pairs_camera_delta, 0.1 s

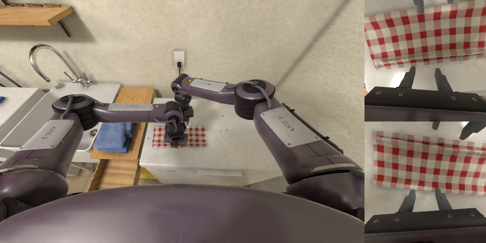R 4 12 749, 0 62 78, -98 16 -12, 45. L -29 126 676, 0 46 89, 98 18 -10, 45. Base. Head 0 56. Camera 1542, 0 -55 -83

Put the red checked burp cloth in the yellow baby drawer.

R: position x=-13 y=+6 z=+11 rotation rx=-0.1 ry=+4.6 rz=+5.9 | L: position x=+11 y=+3 z=+12 rotation rx=-2.6 ry=-4.4 rz=-6.7 | base forward=+0 left=+0 turn_left=+0.0
